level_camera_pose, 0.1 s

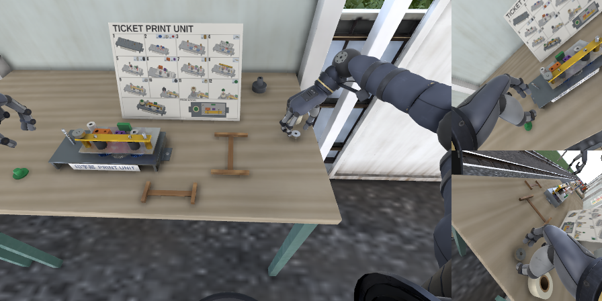R 225 492 503, 0 100 0, -95 0 -32, 48, tips 15 15 124, 23 78 125, 6 78 125, -10 41 66, -21 39 60. L -478 356 353, 0 100 0, -11 0 -99, 37, tips 15 -21 124, 24 -73 125, 6 -73 125, -10 -41 66, -21 -39 60. Base. Head -14 50. Camera 1377, -1 77 64, 100 1 0
R556623376500600500405500468048t500500500i500500500m500500500r500500500l500500500 L380589338500600500489500401037t500500500i500500500m500500500r500500500l500500500 B500500500 E500500

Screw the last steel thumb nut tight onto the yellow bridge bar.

R556627375501600500405501469039t500505500i500495500m500496500 E501500
